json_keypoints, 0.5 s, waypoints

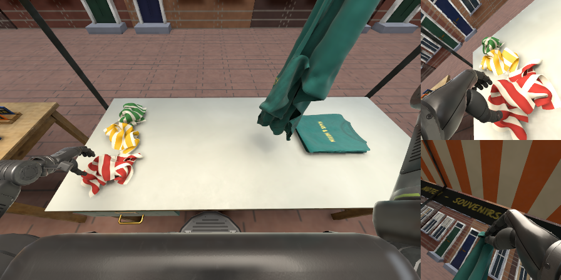R 462 -282 1681, 79 55 -26, 22 15 96, 0, tips 14 40 125, 21 52 126, 4 54 127, -13 47 122, -27 49 109. L 336 527 916, 7 1 -100, -99 -10 -7, 70, tips 15 -4 124, 21 -89 125, 4 -89 125, -12 -90 121, -27 -91 109. Base. Head 0 54. Camera 64 1 1464, 59 0 -81, 0 -100 0
{"right": {"points": [367.2, -348.0, 1712.4, 459.9, -283.1, 1671.1, 464.2, -280.1, 1690.4], "thumb": [14.1, 39.7, 125.1], "index": [20.9, 52.3, 126.2], "middle": [3.8, 54.0, 127.1], "ring": [-12.5, 47.2, 121.9], "little": [-27.4, 48.5, 109.5]}, "left": {"points": [327.4, 525.9, 1035.6, 290.9, 522.7, 912.8, 380.2, 531.2, 919.0], "thumb": [15.3, -4.5, 124.0], "index": [20.9, -89.4, 125.0], "middle": [4.0, -89.4, 125.5], "ring": [-12.3, -89.9, 121.3], "little": [-27.1, -90.5, 108.7]}, "base": [0.0, 0.0, 0.000], "head": [-0.002, 0.942]}

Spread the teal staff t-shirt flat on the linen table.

{"right": {"points": [366.7, -348.3, 1712.6, 459.4, -283.4, 1671.4, 463.7, -280.4, 1690.7], "thumb": [19.5, 74.1, 108.6], "index": [18.6, 31.6, 117.4], "middle": [4.7, 42.3, 120.9], "ring": [-12.5, 47.1, 121.8], "little": [-27.5, 48.5, 109.4]}, "left": {"points": [319.6, 503.5, 1112.0, 303.0, 503.3, 984.9, 390.3, 497.1, 1005.3], "thumb": [15.3, -4.7, 124.1], "index": [20.5, -89.2, 125.5], "middle": [4.0, -89.5, 125.4], "ring": [-12.3, -90.0, 121.3], "little": [-27.1, -91.6, 108.4]}, "base": [0.0, 0.1, 0.000]}
